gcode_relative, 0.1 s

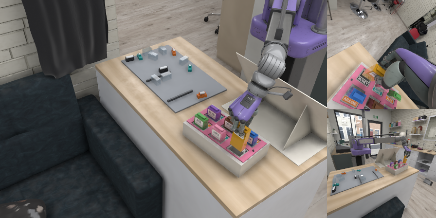R 755 442 1069, -11 -10 -99, 98 13 -12, 21, tips 15 28 122, 24 64 123, 6 63 123, -8 29 64, -17 31 56. Base. Camera 1453 959 1869, -44 -61 -65, -82 58 1

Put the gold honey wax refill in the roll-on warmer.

G91 G1 X0.3 Y0.6 Z-2.4 A0.0 B0.0 C0.0 S5.9
